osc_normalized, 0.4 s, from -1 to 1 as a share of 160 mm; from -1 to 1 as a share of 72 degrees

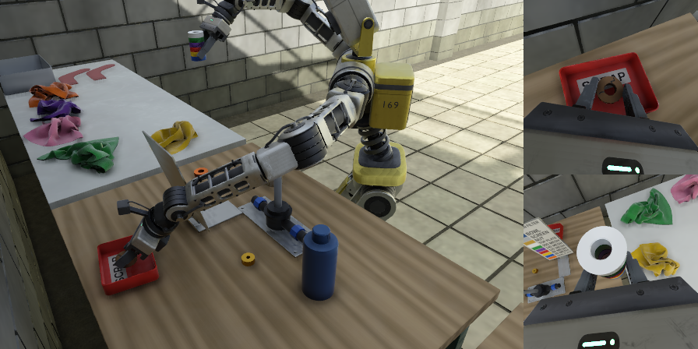R 539 72 372, 50 50 -71, 71 -70 0, 46. L 511 655 42, 69 14 -71, 20 -98 0, 44. Base. Camera 11 1211 644, 24 -83 -51, -96 -26 -3

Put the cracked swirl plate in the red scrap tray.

[0.000, 0.000, 0.000, 0.000, 0.000, 0.000, 0.34, -0.006, -0.004, -0.107, 0.000, 0.000, 0.000, 0.37, 0.000, 0.000, 0.000]
